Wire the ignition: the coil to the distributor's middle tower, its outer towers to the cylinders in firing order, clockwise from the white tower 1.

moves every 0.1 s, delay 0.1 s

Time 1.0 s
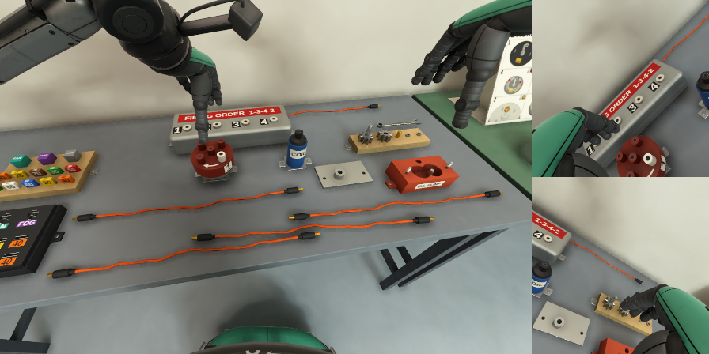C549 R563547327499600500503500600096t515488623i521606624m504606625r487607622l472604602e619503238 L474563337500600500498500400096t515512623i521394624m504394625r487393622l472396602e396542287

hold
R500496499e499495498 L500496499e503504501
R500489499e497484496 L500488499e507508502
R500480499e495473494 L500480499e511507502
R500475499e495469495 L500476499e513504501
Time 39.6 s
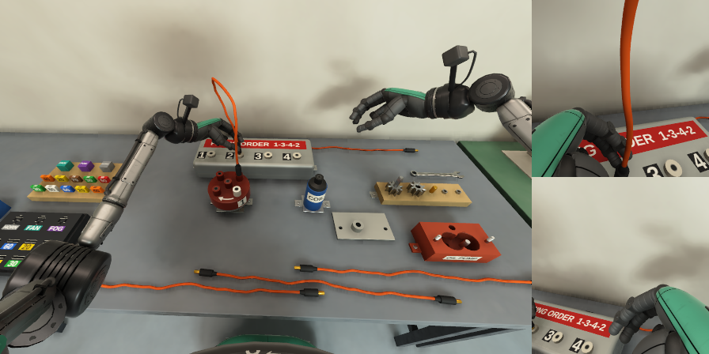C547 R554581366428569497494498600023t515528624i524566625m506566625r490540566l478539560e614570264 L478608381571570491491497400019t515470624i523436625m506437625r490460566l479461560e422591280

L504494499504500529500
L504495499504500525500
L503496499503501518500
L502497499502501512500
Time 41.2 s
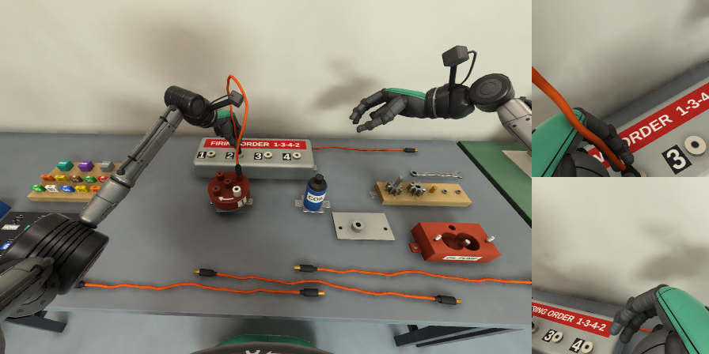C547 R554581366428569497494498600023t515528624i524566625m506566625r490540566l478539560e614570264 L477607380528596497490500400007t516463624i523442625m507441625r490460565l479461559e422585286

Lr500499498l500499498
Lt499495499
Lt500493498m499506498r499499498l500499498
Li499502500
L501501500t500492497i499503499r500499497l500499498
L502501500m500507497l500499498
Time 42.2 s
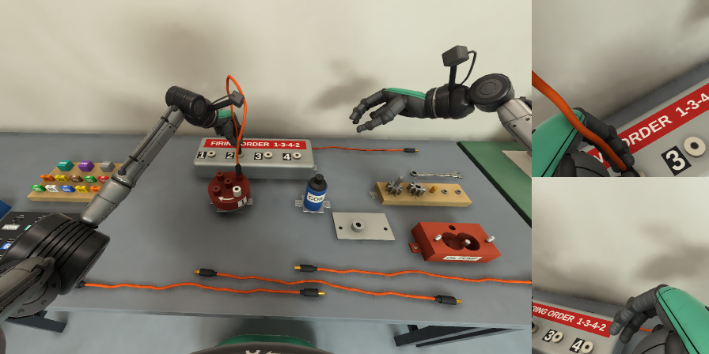C547 R554581366428569497494498600023t515528624i524566625m506566625r490540566l478539560e614570264 L478607380528596498490500400004t516463624i523445624m506442625r490458558l478458553e422585286

L501511499t499493498i500501500m500505498
L501513499
L500514499t499495499
L500516499m499505499l501501500
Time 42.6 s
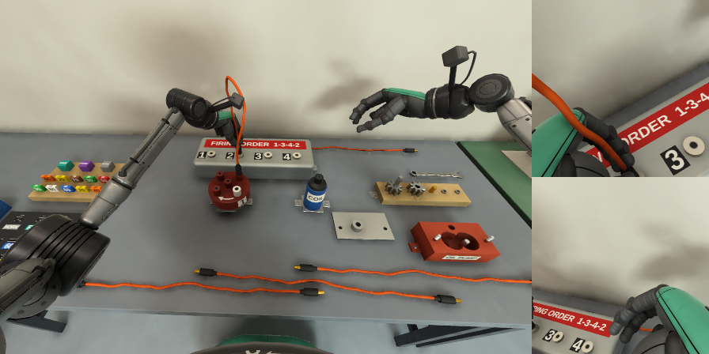C547 R554581366428569497494498600023t515528624i524566625m506566625r490540566l478539560e614570264 L478608381528596498490501400004t516462624i524444625m507442625r490457557l478458551e422586286

L500518500t500495499l501501501
L500519500t499496499i500501500r500501501
L500518500t499497499i499500500m500504498r500501502
L500520499t499498499m500503498r500501502l500501502
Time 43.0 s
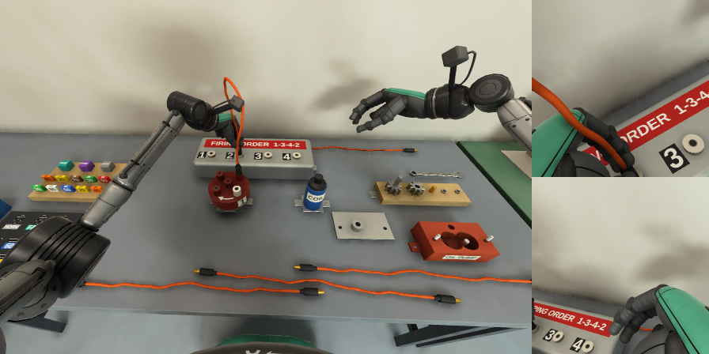C547 R554581366428569497494498600023t515528624i524566625m506566625r490540566l478539560e614570265 L478609381528596498490501400005t516462624i524444625m506442626r490457557l479459552e422586286

L500522499t499499500m500503499r500501503l500501502
L500524500t499495499i500502500m500505499l500501502
L500526500t499494499
L500528499m500505498
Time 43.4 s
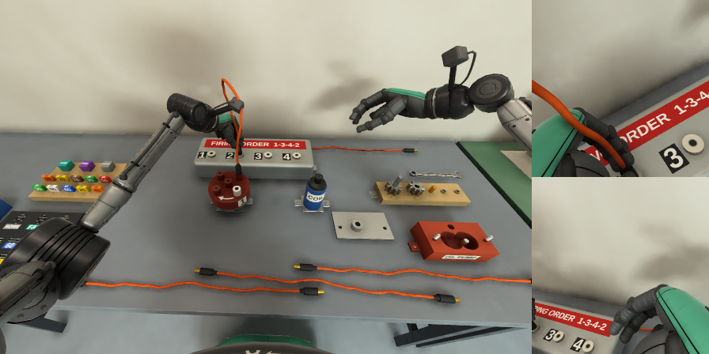C547 R554580366428569497494497600023t515528624i524566625m506566625r490540566l478539560e614570265 L478610381529596499490502401006t517463624i523444625m506442626r490459560l478460554e422587286

L501530499t499493498i499502499
L500503504499500500500t499492498m500506498r499500499
Lt499490498i499503499m499507498r499499499l500499499
Lt499489497i499504499m499508497r500499498l500499498
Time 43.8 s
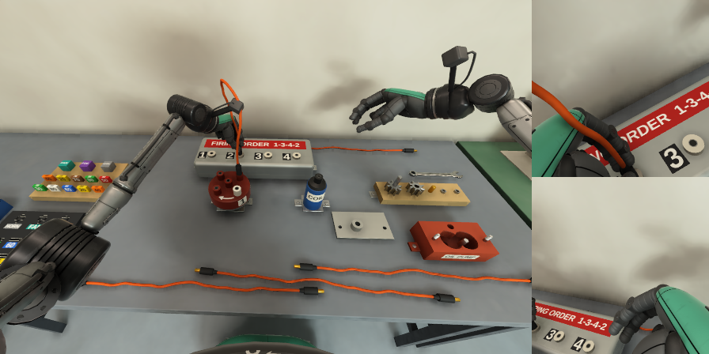C547 R554580366428569497494497600023t515528624i524566625m506566625r490540566l478539560e614570265 L478609381529596500490503401006t517463624i524443625m507441626r490459560l478460555e422587286

Lt499491497i500501500m500502499r500499498
R500500500
Lt499492498r500500501l501500501
hold
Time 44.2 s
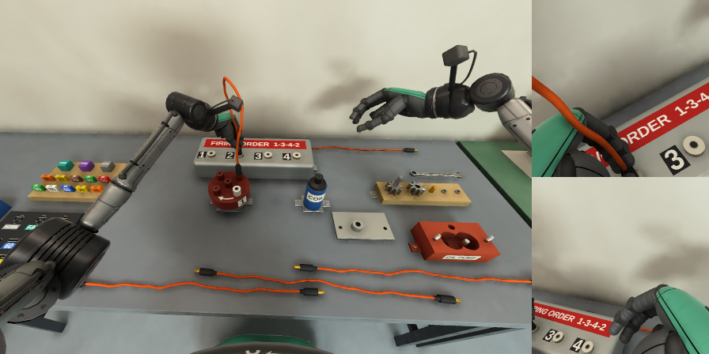C547 R554580366428569497494498600023t515528624i524566625m506566625r490540566l478539560e614570265 L478609381530596499490502401006t517464624i524444625m506443626r490458558l478459553e422587285

L500501502
hold
hold
hold
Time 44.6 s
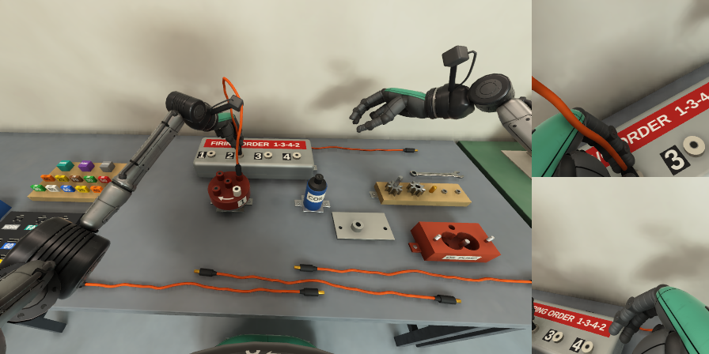C547 R554581366428569497494498600023t515528624i524566625m506566625r490540566l478539560e614570264 L478609381529596499490502401006t517465625i524444625m506443626r490458560l479459554e422586285

R501498500501501498500 L500504502t500495498i500500499m500502499
R502496500502502496500 L500505502501500499500t500499500i500501500m500501500
R503492498504503493500 L498504502501500498500t500501500i500499500m500499500
R504490497506504491500 L496502502501500497500t500501500i500498500m500498500
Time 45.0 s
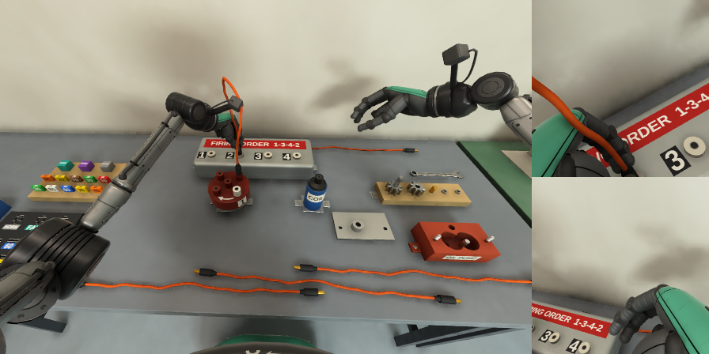C547 R555580366430571500495496600023t515528624i524566625m506566625r490540566l478539560e614569264 L478609381530595500490503401007t517466625i524445625m506443626r490458560l479459554e422587285

R506487496508505488500 L491497503500500495500t499501500i500497500m500497500
R506485496508505487500 L485490503499500492500t499502500i500497500m500497500
R506483495508506486500 L477481503498500487500t498506500i500493501m500493500r500501502l500501501
R506483494509506486500 L473474502498500483500t499505500i500493501r500500502l500502503
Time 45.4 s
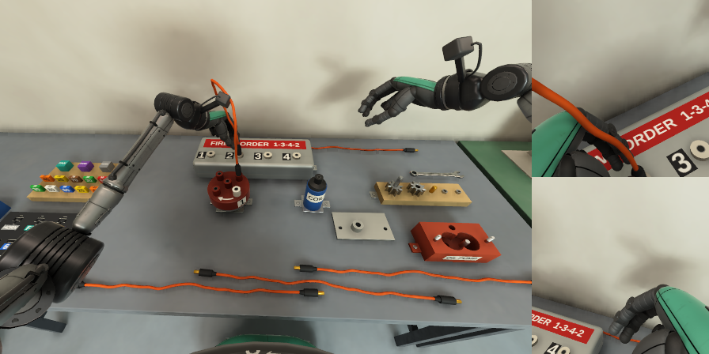C547 R558574364443581512500485599023t515528624i524566625m506566625r490540566l478539560e618565260 L474607381538592499490503401013t517468625i524441625m506439626r490458560l479459554e420587283

R506484494509506486500 L470469499500500482500t499503500r500500503
R506484494509506486500 L471466496502499485500i500498500r500500502l501501503
R507485494509506486500 L472463490507497495500t499500500r500500502
R507485494509506486500 L473461485511494504500r500500502l500500502
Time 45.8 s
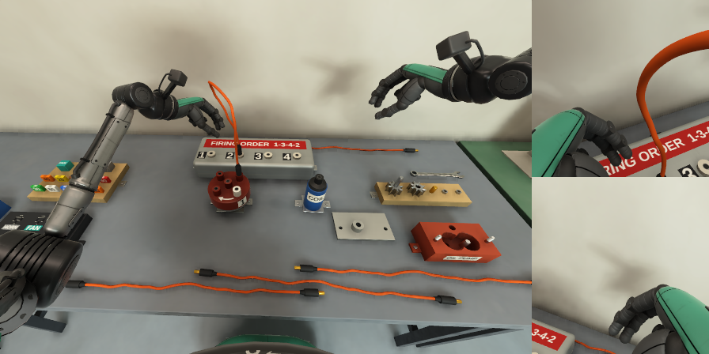C547 R561568363461588527505472596023t515528624i524566625m506566625r490540566l478539560e621560257 L463594381557582500492506400023t516473625i524435626m506434626r490459563l479461558e414586280

R507485494508506486500 L474461479515492513500
R506484494508506486500 L475461477516491518500r500501501
R506485495508505486500 L475461476517491521500r500501501
R506486495509505486500 L475462476517490521500
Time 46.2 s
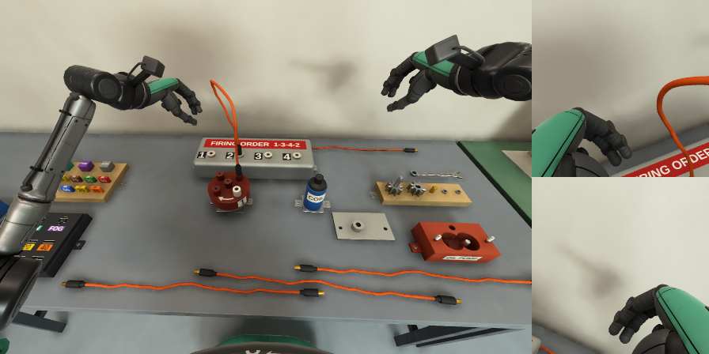C547 R565562361481589541506460591023t515528624i524566625m506566625r490540566l478539560e623557255 L452578373540589524500526403023t515473625i524435625m506434626r490459565l478461559e403585272

R507486495509506487500 L475463476518490521500r500501501
R506486494509506487500 L476464477517490520500r500500501
R506487495508506487500 L477466479516491519500
R505489496507505488500 L479470481514492518500
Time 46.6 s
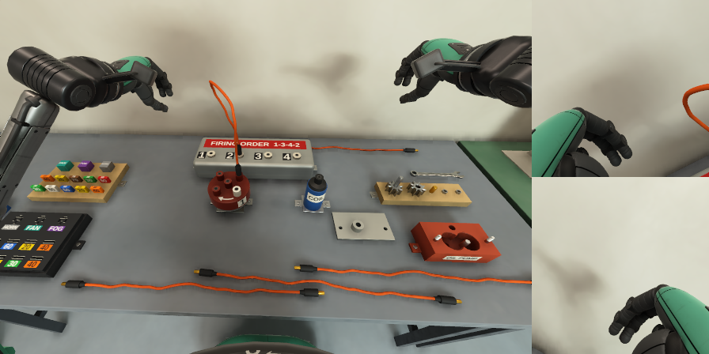C547 R568556359501585553504447585023t515528624i524566625m506566625r490540566l478539560e623556254 L441563365509587549503549413023t515473625i524435625m506434626r490460566l478461559e394582265

R504492498505504491500 L485478486511494513500
R502495498503502495500 L490486491507496509500
R501498499501501498500 L495494497
L498498499
